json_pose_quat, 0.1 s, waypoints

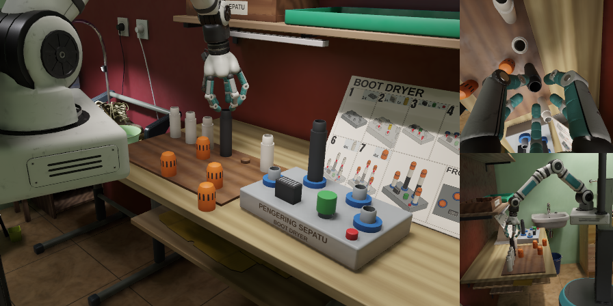R 590 351 933, 17 4 -98, 56 -83 6, 51, tips 0 -33 147, 32 -10 147, 20 27 147, -20 27 147, -32 -11 147. Base. Camera -1 -692 1254, 47 80 -37, 87 -50 1
{"arm": {"position": [0.590, 0.351, 0.933], "rotation": [0.006, 0.952, 0.295, 0.088], "gripper": 0.051, "thumb": [0.000, -0.033, 0.147], "index": [0.032, -0.010, 0.147], "middle": [0.020, 0.027, 0.147], "ring": [-0.020, 0.027, 0.147], "little": [-0.032, -0.011, 0.147]}, "base": [0.000, 0.000, 0.000]}

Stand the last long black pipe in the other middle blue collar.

{"arm": {"position": [0.590, 0.351, 0.932], "rotation": [0.007, 0.952, 0.292, 0.088], "gripper": 0.052, "little": [-0.033, -0.011, 0.146]}, "base": [0.001, 0.000, 0.000]}
